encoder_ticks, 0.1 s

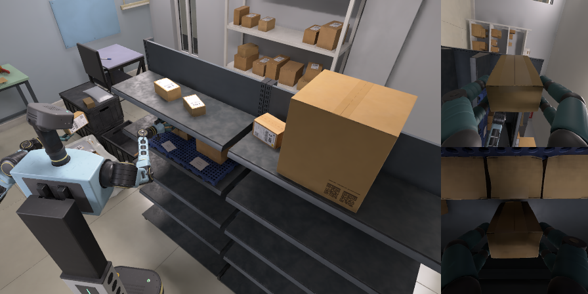R joints 37 -3 -20 63 -71 -53 -12, 734 -229 146, 85 -53 -3, 53 85 0, 72, tips 19 -44 131, 19 44 131, -19 44 131, -19 -44 131. L joints -21 43 21 113 -52 29 -70, 522 334 189, 86 -51 6, 1 14 99, 72, tips 19 44 131, 19 -44 131, -19 -44 131, -19 44 131. Torso joints 924. Base. Camera -645 -714 1161, 75 9 -65, 13 -99 1
2473,2013,1816,2762,1239,1446,1907,72,19,-44,131,19,44,131,-19,44,131,-19,-44,131,1807,2542,2287,3332,1452,2382,1255,72,19,44,131,19,-44,131,-19,-44,131,-19,44,131,924,0,0,2048

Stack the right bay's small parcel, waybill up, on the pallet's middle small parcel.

2532,2014,1833,2656,1253,1479,1938,57,19,-34,131,19,28,130,-19,28,130,-19,-28,130,1808,2539,2288,3332,1453,2385,1252,57,19,35,130,19,-28,130,-19,-28,130,-19,28,130,924,0,0,2048
